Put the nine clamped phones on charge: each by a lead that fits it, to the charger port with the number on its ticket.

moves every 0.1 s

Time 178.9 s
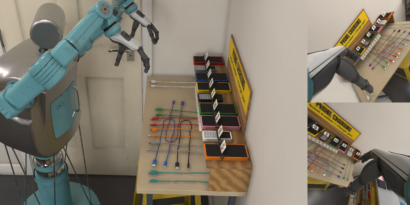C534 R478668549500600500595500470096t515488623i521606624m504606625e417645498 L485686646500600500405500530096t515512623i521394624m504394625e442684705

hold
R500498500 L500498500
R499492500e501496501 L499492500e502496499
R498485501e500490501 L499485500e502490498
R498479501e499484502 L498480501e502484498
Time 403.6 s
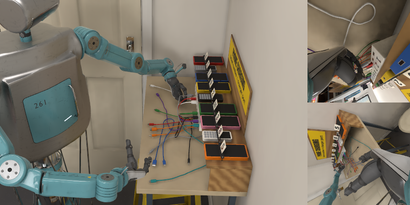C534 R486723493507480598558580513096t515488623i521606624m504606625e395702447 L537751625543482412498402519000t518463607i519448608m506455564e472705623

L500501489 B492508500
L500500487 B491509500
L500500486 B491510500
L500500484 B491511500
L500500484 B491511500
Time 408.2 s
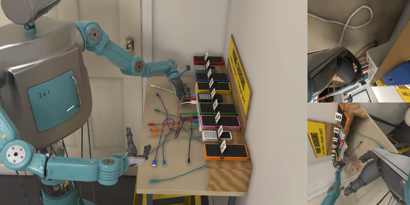C534 R485723509507479598559580513096t515488623i521606624m504606625e395702463 L542752626543477413501403526000t517461607i519448608m507456563e473711628

hold
hold
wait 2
Lt503481486i504518486
Lt502490493i502508493m500500502
Lt501502499i500496498m500501508
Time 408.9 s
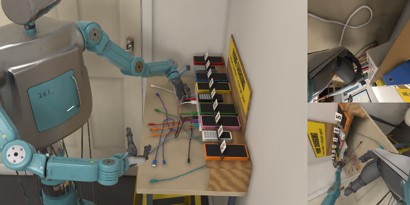C534 R485723509507479598559580513096t515488623i521606624m504606625e395702463 L542752626543477413501403526000t517461607i519447608m507456564e473711628

Lt501507501i499491500m500501510
L505499501t501508501i499491500
Lt502508502i499492502m500500505
Lt503506501i500497501
Li500500501
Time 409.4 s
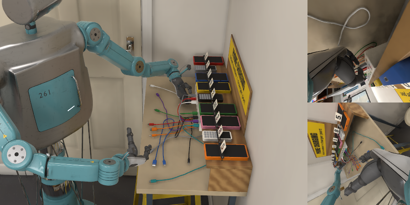C534 R485723509507479598558580513096t515488623i521606624m504606625e395702463 L544752627544477413500403526007t517469607i518437608m507457574e474711628

L499501505501501500500t501500500
L495502514504501500500t500498500i500501500
L493501517511501500500
L493498511518502499500t499498500
L493495505523503499500
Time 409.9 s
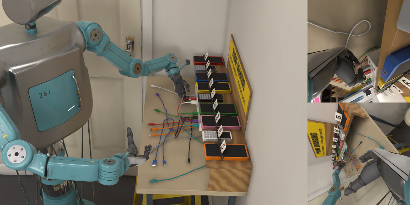C534 R485723510507480598558580513096t515488623i521606624m504606625e395702463 L541752632541494409500400506005t518468607i518438608m507457575e471713628

L493492503527504499500
L492491503530504499500
L492490503531505498500
L492490503531505498500
L493491502532504498500
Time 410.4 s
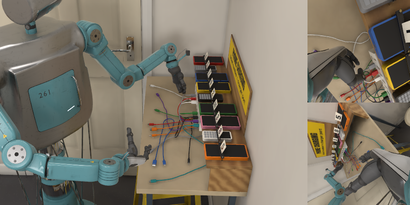C534 R485723509507479598558580513096t515488623i521606624m504606625e395702463 L536749634535545417497413452005t517467607i518438608m507457575e462722620

L493492502532504498500
L492492501531505498500
L492492501531505499500
L492493501531504499500
L492493500531504498500e478503509
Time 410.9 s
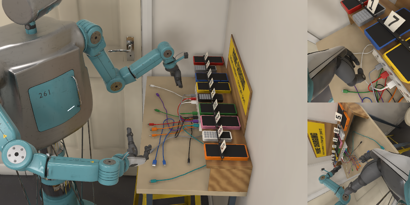C534 R485723509507479598558580513096t515488623i521606624m504606625e395702463 L532747636531583454491454411005t517467607i518438608m507457575e451726620

L491494500531504498500
L492495500531505499500
L493496499526504499500
L495497499519503499500
L497499500510501499500
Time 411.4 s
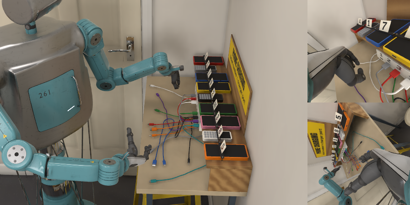C534 R485723509507479598558580513096t515488623i521606624m504606625e395702463 L528745637530595494484499401005t517467607i518438608m507457575e442726624

hold
L500500500500500500500
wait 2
L498501497500507500500t500502500i499499500
L496501492500516500500
L493501488500523500500
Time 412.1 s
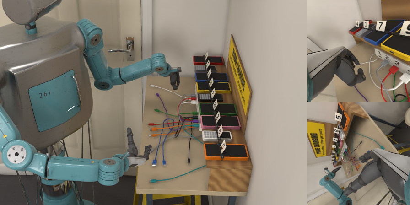C534 R485723509507479598558580513096t515488623i521606624m504606625e395702463 L527745636530595492473500404006t517468607i518438608m507457575e438726626

L491501485500529500500e474491522
L491501482500533500500e473487527
L491501481500534500500e475484528
L491501481500534500500e479481528
L491501481500535500500
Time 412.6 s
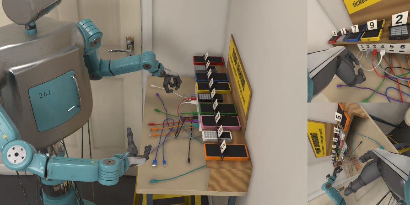C534 R485723509507479598558580513096t515488623i521606624m504606625e395702463 L522746626520595478425500434007t517469607i518437608m507457575e425719639

L491501481499535500500
L491501481499535500500
L492501480500535500500
L492502480500535500500
L493504480499535500500
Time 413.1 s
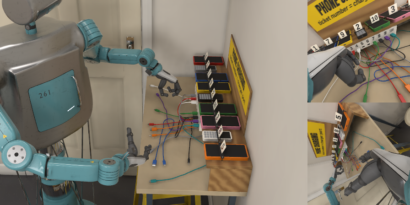C534 R485723509507479598558580513096t515488623i521606624m504606625e395702463 L517747615503596471400500492007t517469607i518437608m507457575e423706654

L494506480499535501500
L496509480500535500500
L497511480500535500500
L498512480500535500500
L497512479500535500500
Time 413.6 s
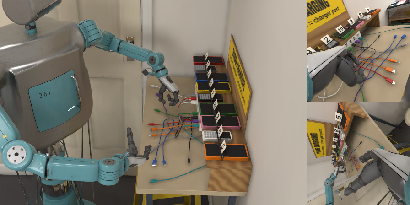C534 R485723509507479598558580513096t515488623i521606624m504606625e395702463 L514752605484596475416500553007t517469607i518437608m507457575e439694662

L497511479500535500500
L497511479500534500500
L496511478500534500500
L496511479500534500500
L497510481500532500500
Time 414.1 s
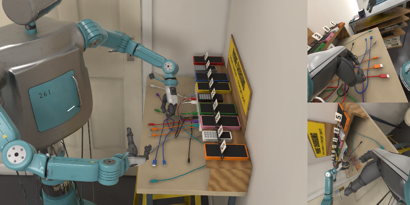C534 R485723509507480598558580513096t515488623i521606624m504606625e395702463 L512758594472596490464500593007t517469607i518437608m507457575e459694656

L497509483500528500500
L497507487500521500500
L498505491500515500500
L499502496500508500500
hold
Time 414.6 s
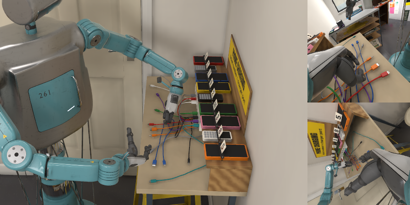C534 R485723509507480598558580513096t515488623i521606624m504606625e395702463 L511761588470596500498500600007t517469607i518437608m507457575e470696648

hold
hold
hold
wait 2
L495506499500499500500
L491512499500497500500
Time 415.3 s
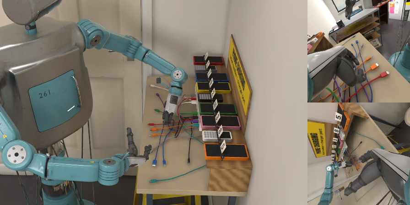C534 R485723509507479598558580513096t515488623i521606624m504606625e395702463 L509763588470596499497500600007t517469607i518437608m507457575e469696648

L487517499500496500500
L485519498500495499500
L488520499505496500500
L492520499509498501500
L497516499510499501500
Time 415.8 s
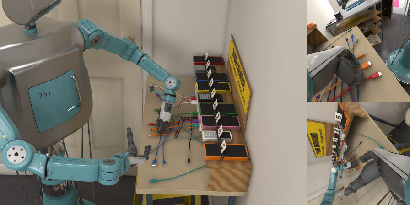C534 R485723509507480598558580513096t515488623i521606624m504606625e395702463 L503773587470595506491491599007t517469607i518437608m507457575e466699648

L499512499509500500500
L500506500506500500500
hold
Li499498501
hold
Li499497502
Lt500495499i500503501
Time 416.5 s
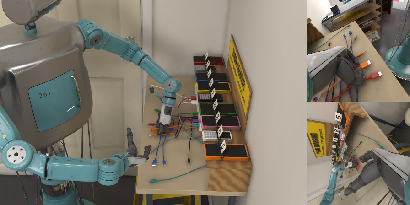C534 R485723509507479598558580513096t515488623i521606624m504606625e395702463 L503774587470595512491485598007t517469607i518438607m507457575e468699647

hold
Lt500495500i500504501
Li500504501
Li500504501
Lt500499500i500504501
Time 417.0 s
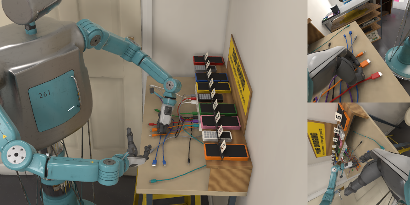C534 R485723509507479598558580513096t515488623i521606624m504606625e395702463 L504774587470595511491485598000t517464607i518443608m507457575e468700647

Lt500498500i500505501
Lt500497500
Li501505500
Lt500499499i500502499
Lt501496497i501504498m500500498
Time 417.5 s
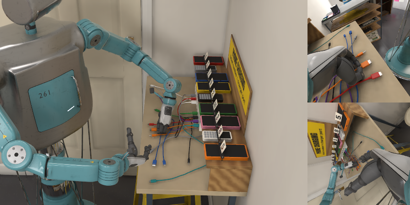C534 R485723509507479598558580513096t515488623i521606624m504606625e395702463 L504774587470595512491485598000t517462607i519447608m507457575e468700647

Li501504498m500500497
Lm500500497
Lm500500497
Lt500495498i500504498m500500497
Lm500500497
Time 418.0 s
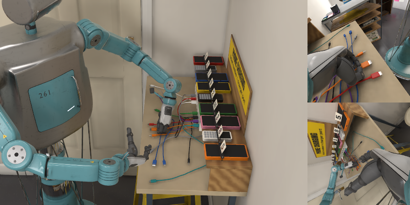C534 R485723509507479598558580513096t515488623i521606624m504606625e395702463 L504774587470595512490485598000t518462606i520448608m507457570e468700647

Lt501494497i501505497m500500497
Lt501495497i501504498
L500499502499500500500t501496498
L499486502494500500500m500500501
L501473504490496499500t500495498
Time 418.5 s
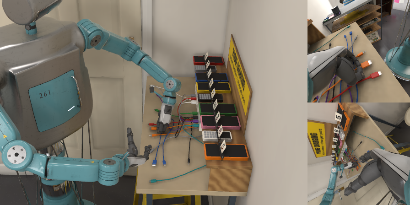C534 R485723509507479598558580513096t515488623i521606624m504606625e395702463 L504772587470595508490488599000t518462607i519448608m507457568e467699648

L504467511490486499500t501494497i501505497
L507469519492476499500
L510475525495470499500t501493496i501506496
L511480527498467500500i501507496
L511483528500465500500t501492496m500500499
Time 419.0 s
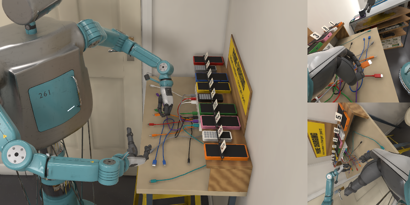C534 R485723509507479598558580513096t515488623i521606624m504606625e395702463 L508758596474595485450500587000t518462607i520448607m507457569e451693660

L511483527500465500500t501491495i501508496e462498510
L511483527500466500500i500508495e461507503
L511484527500466500500t501493497i498505497e463512498
L510485526500465500500e465518492
L509486526500465500500t502492496i500507496e470517490
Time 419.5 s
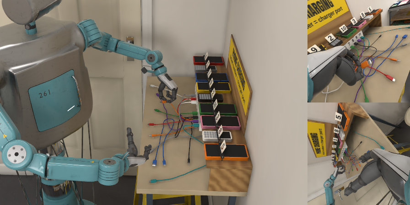C534 R485723509507479598558580513096t515488623i521606624m504606625e395702463 L514749610488595472408500540000t516461606i520448608m507457568e431696661

L509489526500465501500e475517488
L508494526500466500500t502491495i500509495
L507498526500466500500
L507501526500465500500t501489494m500499499
L507502525500465500500i498509494
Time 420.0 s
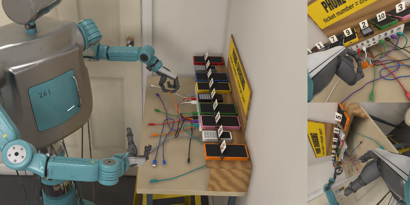C534 R485723509507480598558580513096t515488623i521606624m504606625e395702463 L518746624507595470403500477000t517461607i523449608m507456568e421707652

L506502525500465500500t502488493i498510493
L506502525500466500500
L507502525501466500500t503487492i502512491m500500499
L508502525501465500500
L509503521500465500500
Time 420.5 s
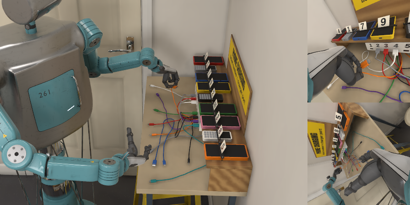C534 R485723509507480598558580513096t515488623i521606624m504606625e395702463 L522746638524595480435500424000t516461607i519448608m507456566e424720638

L511505512500466500500t504485491i503514490m500500499e530518474
L514507501501467501500e537515472
L518510490501469501500e541513468
L520513484501474501500t504484490i503515489m500500499e539509468
L518515486501482500500
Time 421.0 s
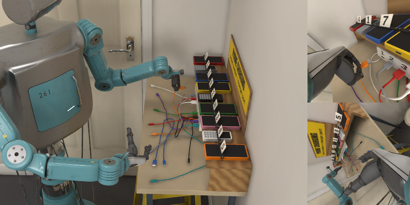C534 R485723509507480598558580513096t515488623i521606624m504606625e395702463 L530751639531595496488500401000t515461607i519448608m507456565e442727623

L514513492501489500500t505483489i504516488m500500499
L507508496500495500500
Lt504484490i503514489m500499498
Lt503489494i502511493
Lt503491495i502509494
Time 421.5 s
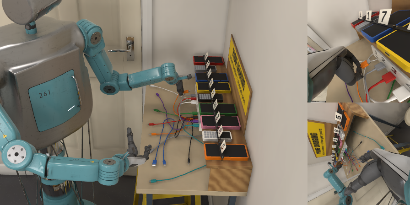C534 R485723509507480598558580513096t515488623i521606624m504606625e395702463 L534755637531595499498500400000t515461607i519448608m507455563e447728618

hold
hold
hold
L500500500499497505500
L501500500498494509500
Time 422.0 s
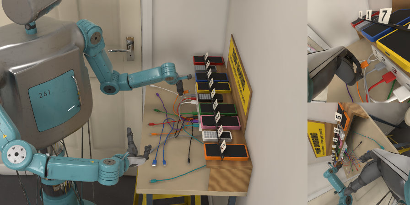C534 R485723509507479598558580513096t515488623i521606624m504606625e395702463 L533755637529596499499499400000t515461607i519448609m507455563e449727618

L502500500497493512500
L502500500497492514500
L501500500497492514500
L502500500498493512500
L504500500499496507500
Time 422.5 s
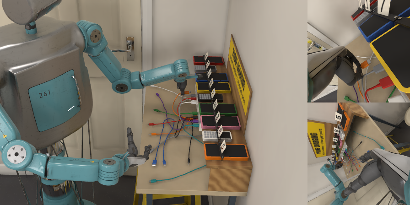C534 R485723509507479598558580513096t515488623i521606624m504606625e395702463 L533755637507600496514495401000t515461607i519448608m507455563e463723615

L506499500499498503500
L505500500
Lt503489494i502510493
Lt504487493i503512492
L501500500t504486491i503513490
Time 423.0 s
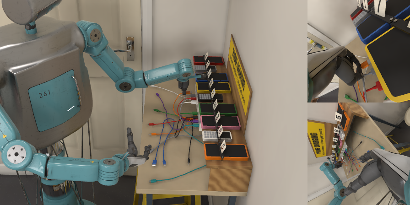C534 R485723509507479598558580513096t515488623i521606624m504606625e395702463 L535755637504600495515495401000t516461607i519448608m507455563e466722614

Lt504484490i503515489
Lt505482489i504516488
L504500500503499500500t505482488i504517487
L508499500505498501500
L509498499504499501500
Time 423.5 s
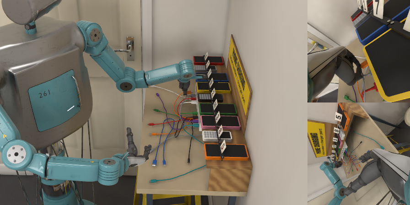C534 R485723509507479598558580513096t515488623i521606624m504606625e395702463 L536754637504600499517498401000t515461607i519448608m507455563e467721614

L507499500
L507501500
L508501500
L507501499
hold
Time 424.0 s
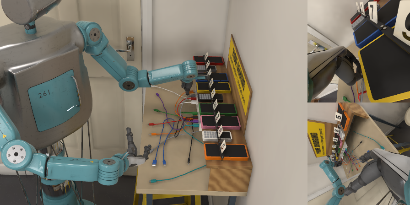C534 R485723509507479598558580513096t515488623i521606624m504606625e395702463 L539754637503600500517500401000t515461607i519448609m507455563e470720613

hold
hold
hold
hold
hold
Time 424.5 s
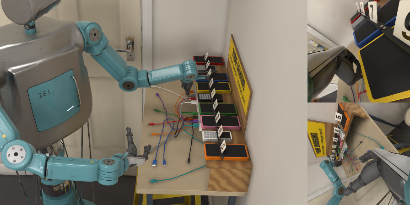C534 R485723509507479598559580513096t515488623i521606624m504606625e395702463 L539754637503600500517500401000t515461607i519448609m507455563e470720613

hold
hold
hold
hold
L501499500
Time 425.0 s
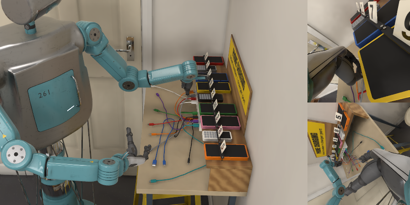C534 R485723509507479598559580513096t515488623i521606624m504606625e395702463 L539754637503600500517500401000t515461607i519448609m507455563e470720613

L496498500
L491497500
L487495500
L488494500t505483489i504516488
L491494501t504487492i503512491m500500499
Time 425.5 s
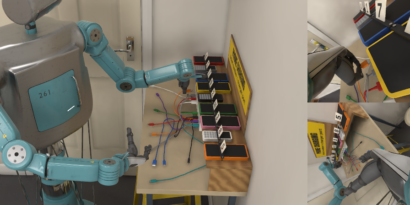C534 R485723509507479598558580513096t515488623i521606624m504606625e395702463 L535752637503600500517500401000t515461607i519448609m507455563e466722614

L495497500t503491495i502509494
hold
hold
Lm500500501
hold
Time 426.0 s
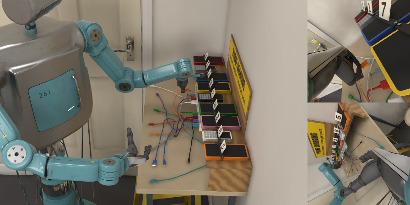C534 R485723509507479598558580513096t515488623i521606624m504606625e395702463 L533751637503600500517500401000t515461607i519448609m507455562e465722614

hold
hold
L504501500499500500500
L507502499498501499500
L509503499498502499500
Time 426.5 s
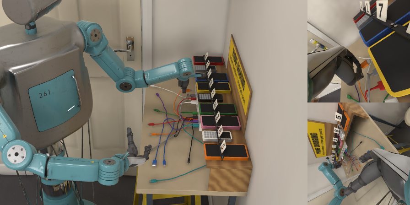C534 R485723509507479598558580513096t515488623i521606624m504606625e395702463 L535752637504600499516498401000t515461607i519448609m507455563e466722614

L509505499498502500500
L508506499
L505507500
L502505500
hold
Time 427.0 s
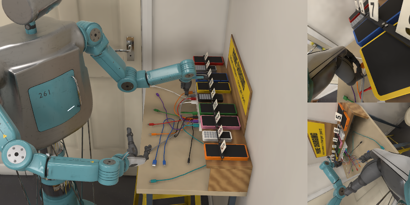C534 R485723509507480598558580513096t515488623i521606624m504606625e395702463 L538755636504600497514497401000t515461607i519448609m507455563e468721613

hold
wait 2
L502501500
L503501500
L505500500
L507500500e505496503
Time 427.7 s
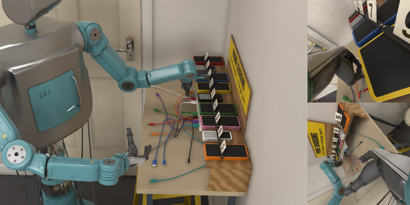C534 R485723509507479598558580513096t515488623i521606624m504606625e395702463 L539755636503600497514497401000t515461607i519448609m507455563e469720613

L506500500500500499500t503489494i502511493
Lt504487492i503512491
Lt504486491i503514490
Lt505484490i503516489
Lt505483488i504517487
L503499500500501499500t505484490i504516488
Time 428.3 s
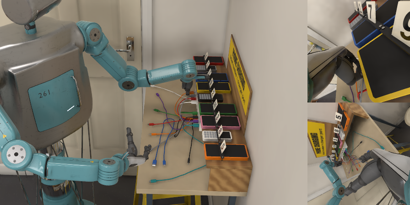C534 R485723509507479598558580513096t515488623i521606624m504606625e395702463 L539755636504600497514496401000t515460607i519448609m507455563e469720614

L503498500500503498500t505485491i503514489
L503496500500505497500t504487492i503513491
L503495500500505496500
L504496500500504497500t504488493i502512492
L507498499
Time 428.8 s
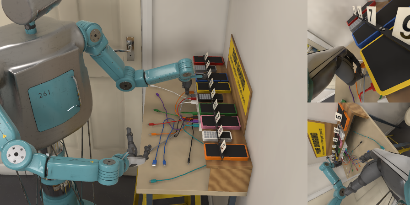C534 R485723509507479598558580513096t515488623i521606624m504606625e395702463 L540754637508600497507496400000t515460607i519448609m507455563e466721616

L509499499500501499500t504489493
L510499499
L510498499t504489494i501511492
hold
L505500499
